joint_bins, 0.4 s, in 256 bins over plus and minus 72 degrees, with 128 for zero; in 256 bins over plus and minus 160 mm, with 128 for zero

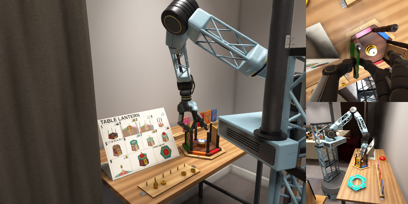R joints -65 53 -56 121 59 44 66, 571 171 945, -1 -10 -100, -9 -99 10, 0, tips 0 -12 176, 30 94 177, 0 11 178, -30 98 176. Torso joints 602. Base. Camera -551 699 1377, 94 -26 -21, -27 -96 -2

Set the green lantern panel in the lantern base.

129 129 129 128 129 127 127 0 128 128 128 128 128 128 128 128 128 128 128 128 128 128 128 128
